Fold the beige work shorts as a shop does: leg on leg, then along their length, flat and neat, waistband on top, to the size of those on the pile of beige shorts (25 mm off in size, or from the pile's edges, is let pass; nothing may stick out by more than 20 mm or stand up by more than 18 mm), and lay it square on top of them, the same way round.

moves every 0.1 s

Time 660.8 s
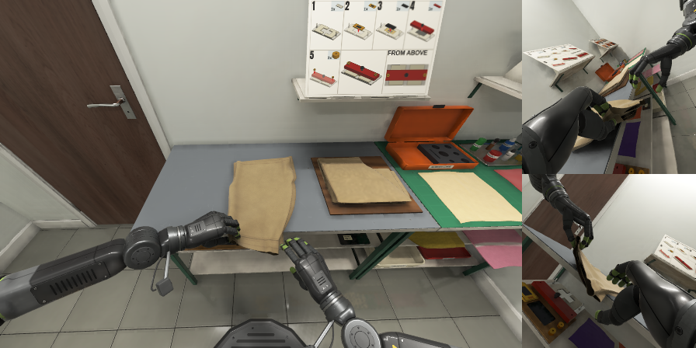C544 R521638299463565566468424557065t515507625i521587626m504587625r487587621l472589609e621603234 L480627309550583525426556462002t516459623i521441625m504441625r487445622l473444609e374585249 E500541

R496502496m500501500 L497500491
R496502497501500500500t500498500i500502500m500502500r500502500l500502499 L496501492
R496502497i500501500m500501500 L497501493
R497501497i500501500m500501500 L498501493
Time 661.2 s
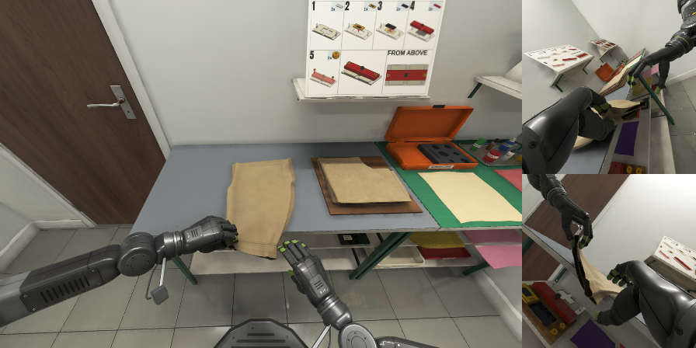C544 R519638298463565566468424556068t515505625i521588626m504589625r487589621l472591608e619605234 L479627306550583525426556463002t516459623i521441625m504441625r487445622l473444609e373584246 E500541

R497501497t500499500i500501500m500501500l501500500 L498500494
R498501498501500501500l500501500 L497500495
R499501499 L498500496
hold
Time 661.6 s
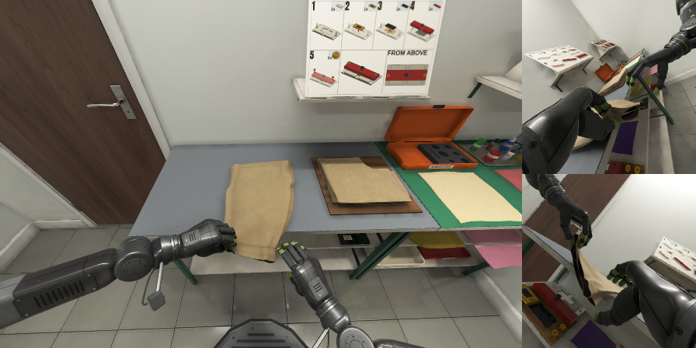C544 R519639297462564567468423555070t515505625i521589626m504589625r487589621l472592608e619606233 L478627304550583525426556463002t516459623i521441625m504441625r487445622l473444609e372583245 E500541

hold
hold
R498501500501500500500t500499500i500501500m500501500r501501500
R497502501502501501500t500498500r501502500l500501500
R496504501503501502500i500501500m500501500
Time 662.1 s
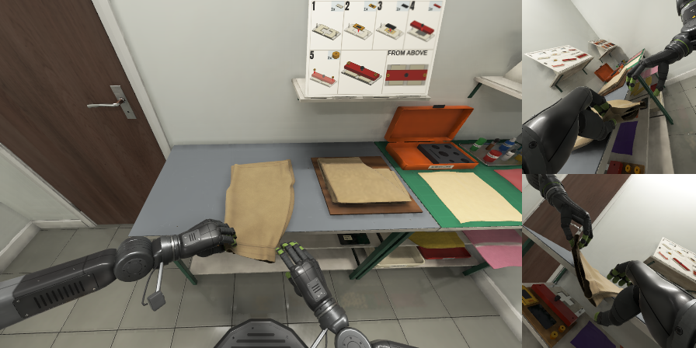C544 R518640297462562568470422554071t515504625i521590626m504590625r488590621l472592608e618607233 L478627304550583525426556463002t516459623i521441625m504441625r487445622l473444609e372583245 E500541

R497504502503501502500i500502500m500501500r500502500
R496505502504502502500i500501500m500501500
R495505503505502502500t500499500i500502500m500502500r500502500l500502499
R494505503505502502500
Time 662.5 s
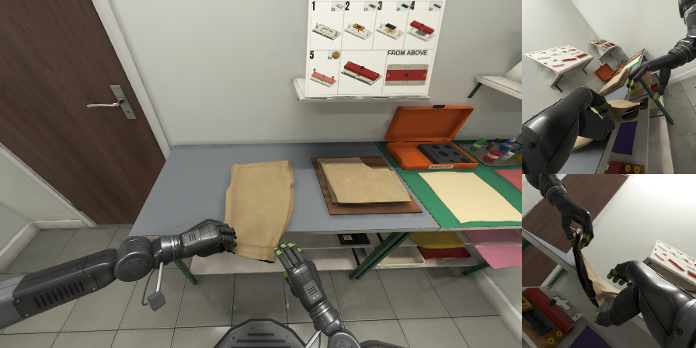C544 R516642298462557573473418550074t515503625i521592626m504592625r488592621l473591608e615610232 L478627304550583525426556463002t516459623i521441625m504441625r487445622l473444609e372583245 E500541

R494504504505502503500t500498500l500503499
R493504504505502503500m500501500
R493503505505502503500t500498500i500501500m500501500r500501500
R493502506505502503500m500501500l500502499
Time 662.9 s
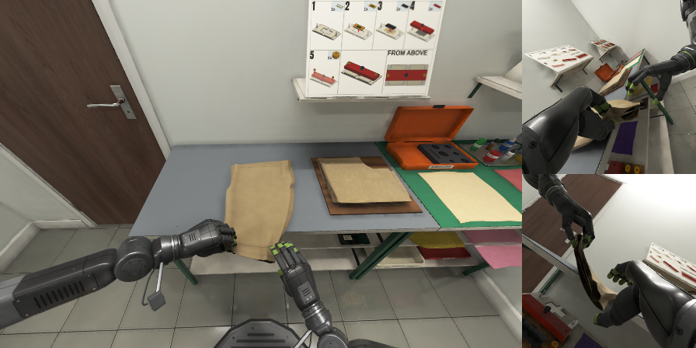C544 R513643300462550578478413545077t515500625i521593626m504593625r488593621l472594607e610614233 L478627304550583525426556463002t516459623i521441625m504441625r487445622l473444609e372583245 E500541

R493501507505502502500t500499500i500502500m500502500r500502500
R492501508504502502500
R493501510503502501500t500499500l500503499
R493500513502502501500
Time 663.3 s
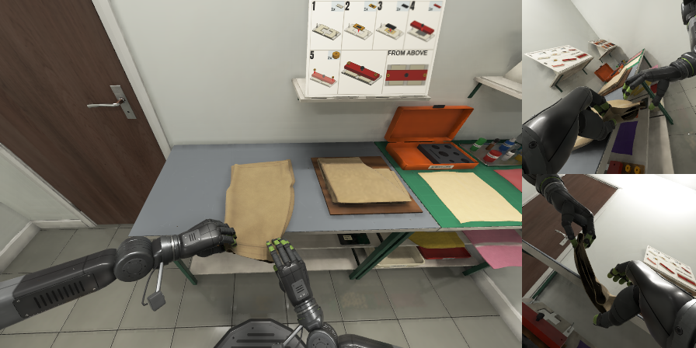C544 R510643303463545581481411541080t515499625i521594626m504594625r488595621l473594607e605618234 L478627304550583525426556463002t516459623i521441625m504441625r487445622l473444609e372583245 E500541

R493500515502502501500t500499500i500501500m500501500r500501500
R494500517502502501500t500499500
R494500517502502501500t500499500i500502500m500502500r500502500l500501499
R495500516501502501500t500499500e490505511
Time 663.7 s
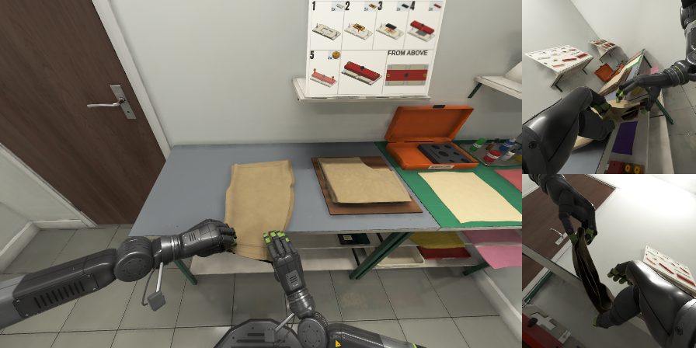C544 R507643310465542584484409539083t515498625i521596626m504596625r488596621l473595607e601621237 L478627304550583525426556462002t516459623i521441625m504441625r487445622l473444609e372583245 E500541

R495499515501502501500t500499500l499502499
R496500514501502500500
R497499513
R499498508 L500501500
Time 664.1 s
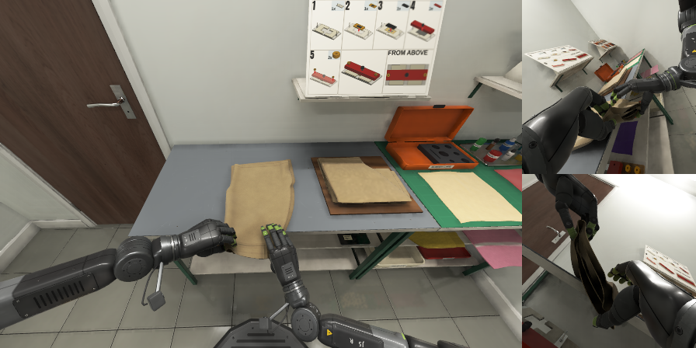C544 R506643315466541585485409538084t515497625i521596626m504596625r488597621l472595607e597622240 L478627304550583525426556463002t516459623i521441625m504441625r487445622l473444609e372583245 E500541

R501496503 L500502500501500499500
R501494501 L501503500501500498500
R502494501499500500500 L501504500e500500501
R502493501 L500505500501500499500e502507495
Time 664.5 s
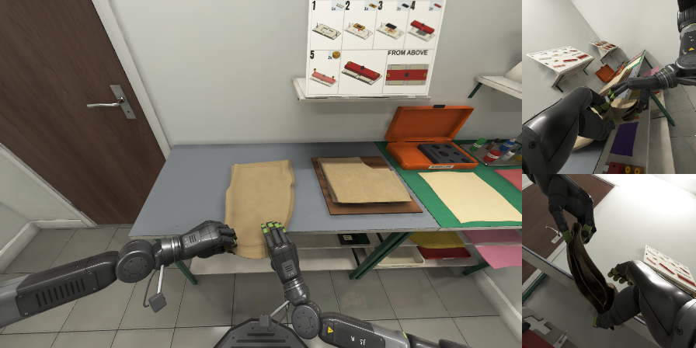C544 R506641316466542584485409539084t515497625i521596626m504596625r488597621l472595607e598622241 L478629304551582526427557463002t516459623i521441625m504441625r487445622l473444609e372582246 E500541

R502492501499500499500 L500506500501500498500e503512490
R502492501499500499500 L500506499501500498500e504515488
R502492501498500499500t501500500 L500506500501500498500e505517486
R502492501 L500506500501500498500e505517486
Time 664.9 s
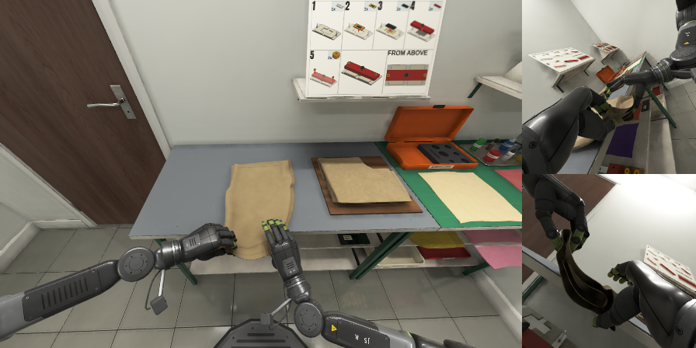C544 R507638316467544584483410541085t515497625i521596626m504596625r488597621l472595607e599621241 L478632304554580527429560464002t516458623i521441625m504441625r487446622l473444609e373588241 E500541

R502491502499500500500 L500505500501500498500
R503492502499500500500 L500506500501500498500
R503492502498500500500 L500505500501500498500
R502493502 L500505500501500498500
